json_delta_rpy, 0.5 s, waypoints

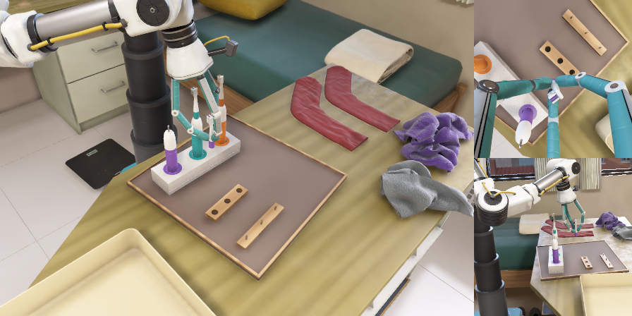R 483 -146 188, 22 13 -97, 37 -93 -4, 6, tips 0 -8 198, 9 5 199, -9 5 198. Camera 961 -552 690, -52 53 -67, 69 73 4

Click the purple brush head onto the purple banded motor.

{"arm": {"position": {"x": -94.0, "y": -39.6, "z": 34.2}, "rotation": {"roll": -1.1, "pitch": 3.3, "yaw": 9.6}, "grip": 0.00, "thumb": {"thumb_x": 0.0, "thumb_y": 9.7, "thumb_z": -3.7}, "index": {"index_x": -14.7, "index_y": -7.4, "index_z": -6.0}, "middle": {"middle_x": 12.6, "middle_y": -8.1, "middle_z": -5.7}}}
